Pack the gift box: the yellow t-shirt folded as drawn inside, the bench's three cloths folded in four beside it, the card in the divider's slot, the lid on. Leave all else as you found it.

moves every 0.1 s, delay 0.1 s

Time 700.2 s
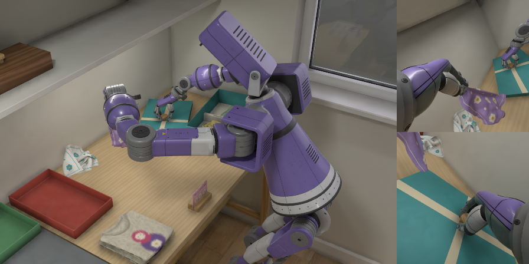C534 R462810747498600497400498510016t516534623i521562624m505567624r488562622e551736723 L420746668489594532529534411000t514451622i523443627m504458623r487453622e458717562

R502508500 L500494499
L500493500
R502509500 L500494500
L499495500
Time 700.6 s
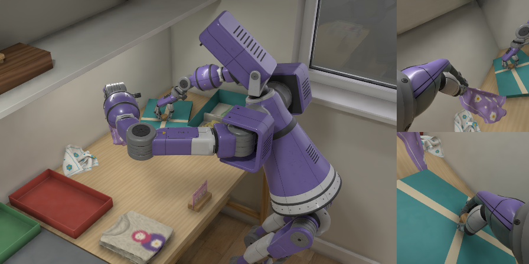C534 R462810747498600497400498510016t516534623i521562624m505567624r488562622e551736723 L420745668489594532529534411000t514451622i523443627m504458623r487453622e458716562

hold
hold
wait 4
L499496500
L499495500
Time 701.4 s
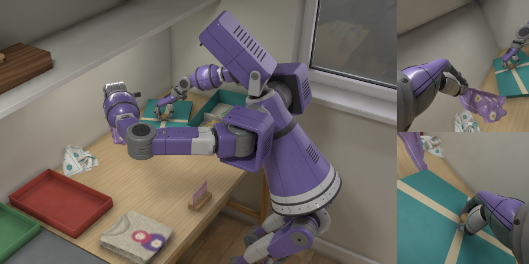C534 R462810747498600497400498510016t516534623i521562624m505567624r488562622e551736723 L420744668489594532529534410000t514451622i523443627m504458623r487453622e458716562

L499493499
L499492499
L499491499
L499492499
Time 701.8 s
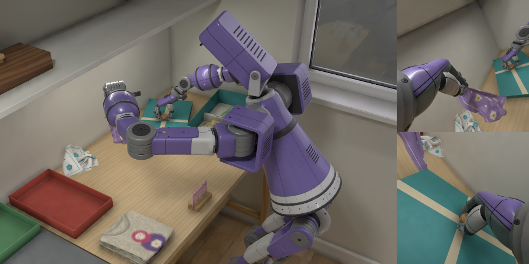C534 R462810747498600497400498510016t516534623i521561624m505567624r488562622e551736723 L420743668489594532529534410000t515451622i523443627m504458623r487453622e458715562

Rt503527488i499487495m500492498 L499493499
L499494499
R502511501 L499494500
hold
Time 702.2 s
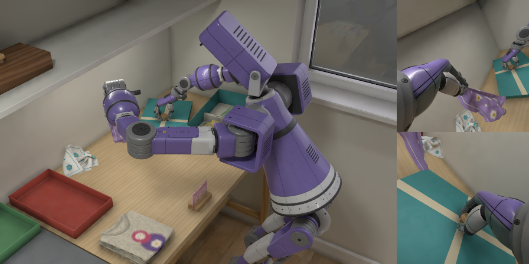C534 R461810747497600497401498510015t516534623i521562624m504568624r488562622e551736723 L420742668489594532529534410000t515451622i523443627m504458623r487453622e458715562

hold
hold
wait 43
R503510500 L499506499
L499517498499500499500
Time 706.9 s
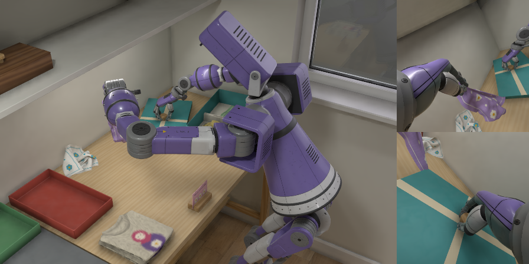C534 R461810747497600497401497510015t516535623i521562624m504568624r488562622e551736723 L420742668489594532529534410000t515451622i523442627m504458623r487453622e458714562

R503509500 L501529496498500499500
R503506500 L503536494498500499500e500511495
L506540490496500499500
L508540487495499498500
